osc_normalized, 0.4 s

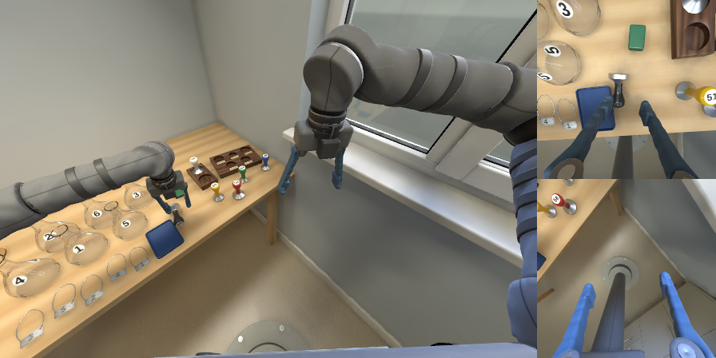R 400 -115 309, 0 0 -100, 10 -100 0, 124. L 513 317 94, 13 14 -98, 44 -90 -7, 52. Camera 101 -3 629, 71 -2 -70, -3 -100 0

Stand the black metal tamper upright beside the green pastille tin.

[0.000, 0.000, 0.000, 0.000, 0.000, 0.000, -1.00, -0.073, 0.036, -0.098, -0.023, 0.220, 0.159, 0.16]
